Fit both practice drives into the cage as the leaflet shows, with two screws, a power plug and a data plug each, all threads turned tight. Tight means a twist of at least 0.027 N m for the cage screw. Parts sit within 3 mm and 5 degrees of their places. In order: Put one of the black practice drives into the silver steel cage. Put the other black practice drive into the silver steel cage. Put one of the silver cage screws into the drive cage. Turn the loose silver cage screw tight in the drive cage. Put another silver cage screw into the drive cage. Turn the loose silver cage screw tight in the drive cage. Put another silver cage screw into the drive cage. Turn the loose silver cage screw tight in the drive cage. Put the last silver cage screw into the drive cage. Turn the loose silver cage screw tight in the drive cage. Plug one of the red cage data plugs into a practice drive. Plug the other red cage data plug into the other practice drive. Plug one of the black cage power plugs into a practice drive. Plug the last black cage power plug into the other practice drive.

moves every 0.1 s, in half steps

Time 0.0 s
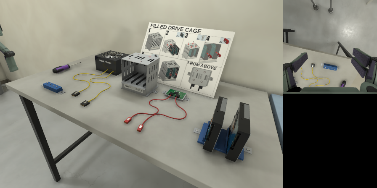C531 R395552366500600500404500527120e328520312

hold
B495502500
B484508500
B473513500
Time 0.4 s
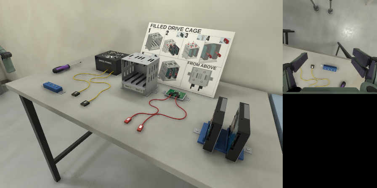C531 R393552363500600500404500527120e327520310

B469515500
B477511500
hold
hold
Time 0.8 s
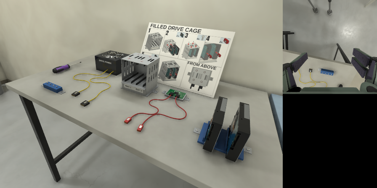C531 R386552356500600500404500527120e319520302

hold
hold
hold
hold
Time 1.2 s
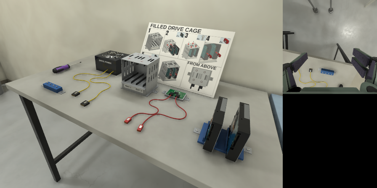C531 R387552356500600500404500527120e320520302

R513500501499496497460
R530498499498488492460
R560496494494478485460
R584494493491468479460
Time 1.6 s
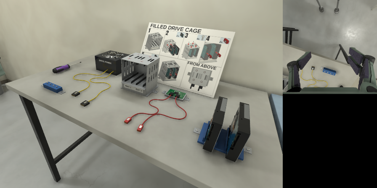C531 R395552355507600498402508516101e321519305

R608494491489460474460e523482529
R618492492487456470460e524488531
R626492491488452468460e522514547
R626492491487452465468
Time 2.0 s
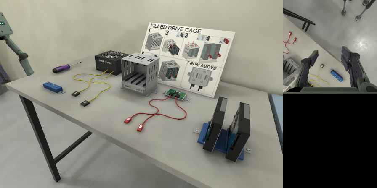C531 R420550354528596495405527483064e327517312

R626492491487452465500
R624490490488452468500e523514542
R626490491489452466500e525512541
R626492491487452465500e526500532
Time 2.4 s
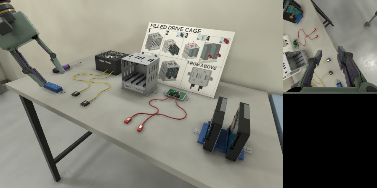C531 R445549352550587500425543450046e332519321

R621492491489452466500e530500532
R621494487489452466500e537506541
R619500483489452466500e542512548
R619506479487450465500e553512554
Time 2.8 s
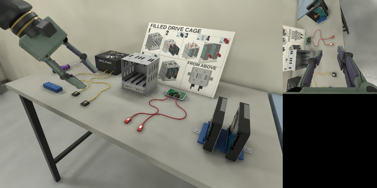C531 R470548349565575513457551425046e340519329

R617510471487450465500e564512558
R612516466487450465500e582516563
R609520459489452466500e603530575
R606524456490452465500e630534576
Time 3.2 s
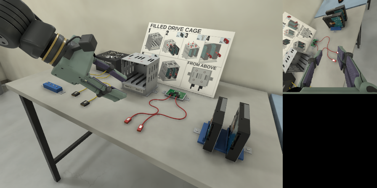C531 R493552342573561531496548412046e357522343

R603526454490450465500e650518564
R606530449488448464500e679504548
R604530448487448465500e698504529
R603530445487450465500
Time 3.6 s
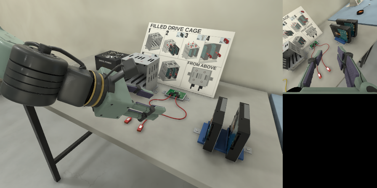C531 R514558332571548552538536415046e392525353

R603532445490448465500
R605532446489448466500e714516456
R605534446487448465500e700514432
R601534448489450466500e679506411
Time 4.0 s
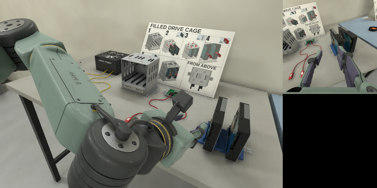C531 R535566321558538572573515433046e435528345

R591532459490456472500e645502406
R579528473491462475500e608492411
R555522496494476483500e561486440
R532516513e523492474
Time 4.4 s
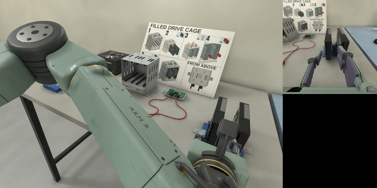C531 R550571317546534582587500451046e458527328

R511506517e501496498
hold
hold
hold
R502500501
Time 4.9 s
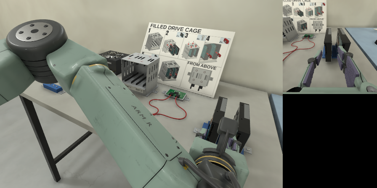C531 R550572319546534582587500451046e458527328

hold
R501502503500500500497
R503506515500500500497
R508512532500500500497
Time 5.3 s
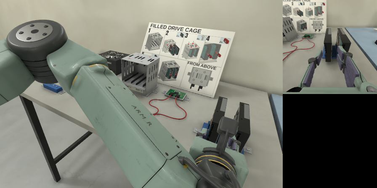C531 R551572320546534582587500451043e458527328

R515518543
R521520546
R518518542
R515514531
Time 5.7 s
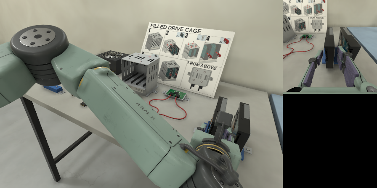C531 R554576329546534582587500451043e457530331

R509508516
hold
R500500500
hold
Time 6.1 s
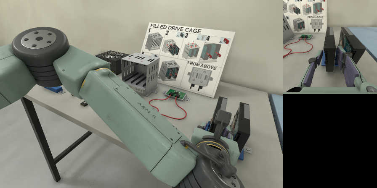C531 R556577331546534582587500451043e457530331

R500500500500500500460
R500500500500500500460
R500500500500500500460
R500500500500500500464
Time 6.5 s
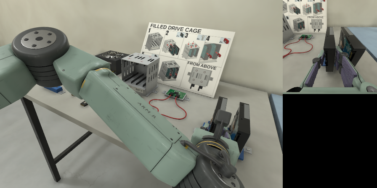C531 R556577331546534582587500451025e456530331

hold
hold
hold
hold
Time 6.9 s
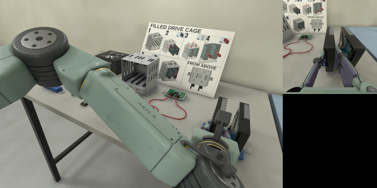C531 R556577331546534582587500451025e457530331

hold
hold
R500490500
R500478500
R500460500
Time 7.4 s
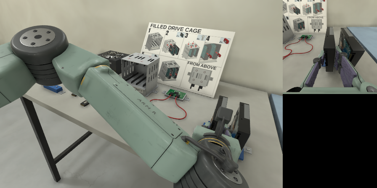C531 R556575331546536581587500451025e456530331

R500450500
R500454500504500497500
R500466500
R500482500
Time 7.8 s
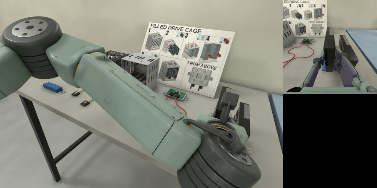C531 R556567331546535582587500451025e455526331

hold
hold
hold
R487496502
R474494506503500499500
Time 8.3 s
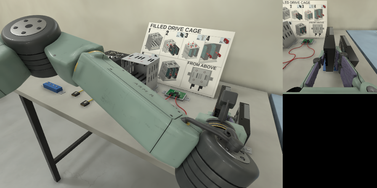C531 R554566331546535582587500451025e454525331

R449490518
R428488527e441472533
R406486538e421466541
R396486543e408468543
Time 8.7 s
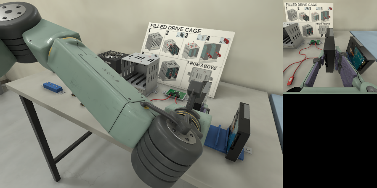C531 R539564337547534582587500450025e442520338

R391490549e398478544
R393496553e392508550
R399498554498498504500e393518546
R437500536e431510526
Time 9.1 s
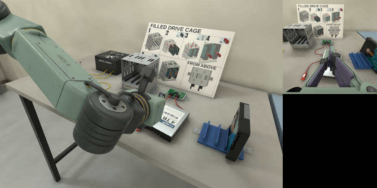C531 R518562348547534582587500450000e420520348

Re478500506
hold
R500502500500500500540
R498506499497502501540
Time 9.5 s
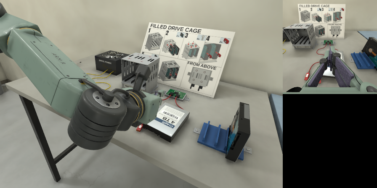C531 R517562348547534581587500450001e417519349

R502514496495502502540
R504524493493504505540
R505528491492504507540
R502528492492504507540
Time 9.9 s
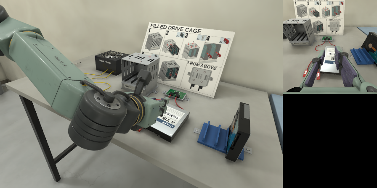C531 R518567347547540578585501448034e417521350

R505528491491504504540
R504530493491506504540
R504530493490506506540
R502528492490504506540
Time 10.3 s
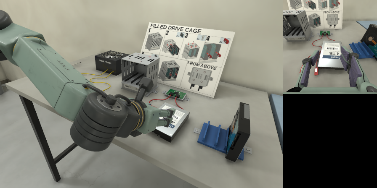C531 R518573345548547574584500445069e417525351

R505526491490504506540
R504526493493504505540
R503524495493504505537
R501516494
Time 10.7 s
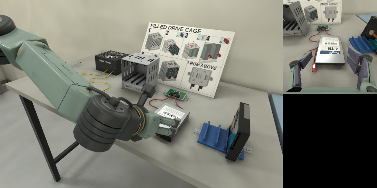C531 R519578344548553570582500443105e417527352

hold
hold
hold
hold
R503508506
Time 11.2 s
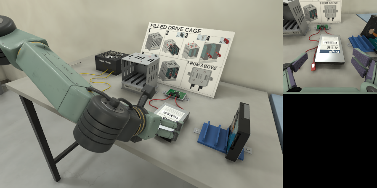C531 R519579343549553570582500443120e417528352

R507518513
R511528517500502500500
R513532518e504512502
R513530518
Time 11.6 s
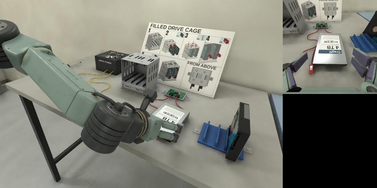C531 R521584346549553569582500442120e417530352

R512522516
R508518514
R507514513
R503508506
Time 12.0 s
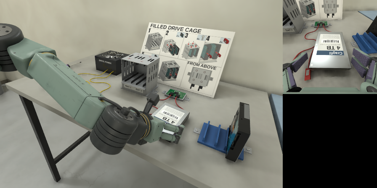C531 R523588349549553569582500442120e418533353

R502504501
hold
R500500500
R500500500500500500460
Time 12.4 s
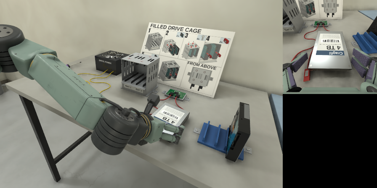C531 R523588350549553569582500442120e418533353

R500500500500500500460
R500500500500500500460
R500500500500500500460
R500500500500500500460
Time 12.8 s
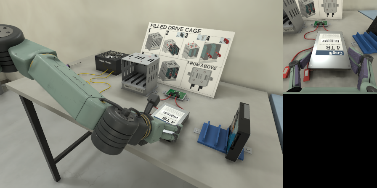C531 R523588349549553569581500442102e418533353

R499500502500500500490
R499500502500500500490
R500500500500500500490
hold
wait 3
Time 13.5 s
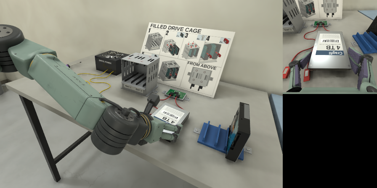C531 R523588350549553569581500442101e418533353

R499490502
R499480502
R502464501
R501456498
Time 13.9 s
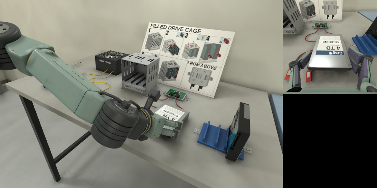C531 R523584350549554569581500442101e417531353

R501452498
R500454500
R500462500
R500470500e496480495
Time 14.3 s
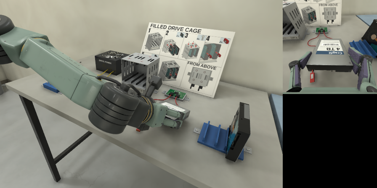C531 R523576350549554569581500442101e416527352

hold
R500492500
hold
hold
R495496502505500503500
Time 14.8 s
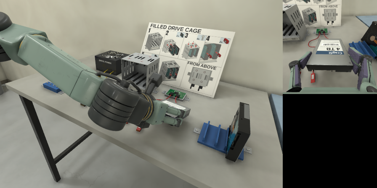C531 R523574350549554569581500442101e416526351

R486494504510502508500
R475490512516502516500
R463488518522502521500e491484495
R453486524529504530500e488490498
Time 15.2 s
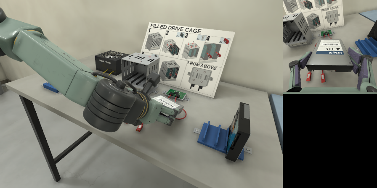C531 R518573353544551575579518442101e415522350

R444486526534504537500e483494502
R441482532537504541500e482488499
R440484531537504541500e482478495
R439486533539504542500e479482497
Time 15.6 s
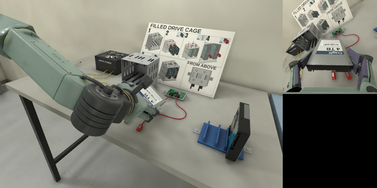C531 R505570359533541585566554448101e410520350

R441490529540506540500e480482496
R438492530539506542500e481470489
R440494531539504542500e482476492
R437494532539504542500e477486496
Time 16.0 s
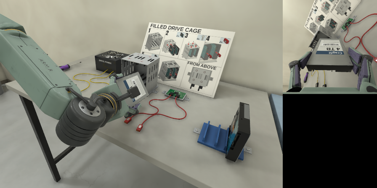C531 R493569365527525593543583465101e406515349

R440500531537504541500e480480491
R440498531539504542500e481474489
R441498529539504542500e478486495
R441498529536504538500e478486495
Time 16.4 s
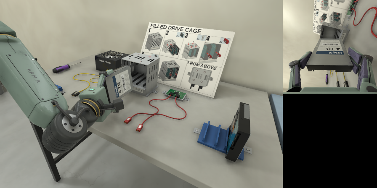C531 R480569372526507596515598489101e401511347

R443500528533502536500e486474488
R462502520521500523500e503472486
R478506511e510482490
R494506503
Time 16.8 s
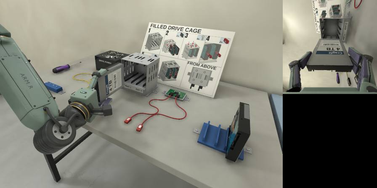C531 R473570376526499597501600501101e400507345

hold
hold
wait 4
R498496499
hold
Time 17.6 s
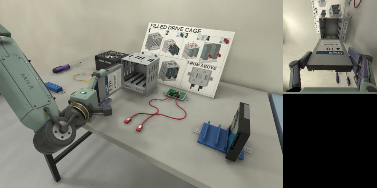C531 R473570376526499597501600500101e400507345

hold
R500498500
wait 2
R503500506502500501500
R508502514504500502500
R515502522e514500499
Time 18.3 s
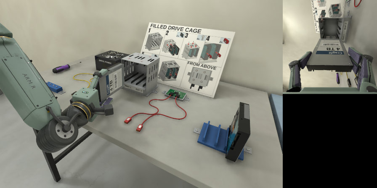C531 R474571378526499597500600501101e401507345

R520504527e517498498
R518500526e513498498
R514500524e507500499
R514498521e504500500
